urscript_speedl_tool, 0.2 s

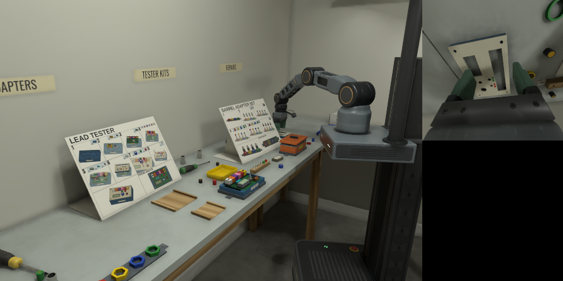R 440 480 1960, 0 100 -1, -61 0 -79, 72. Base. Camera 540, 0 28 96, 100 1 0

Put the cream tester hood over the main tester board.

speedl(in_tool([-0.003, 0.001, 0.005, 0.00, 0.00, 0.00]), a=5)
rq_move(59)
set_base([0.000, 0.000, 0.00])
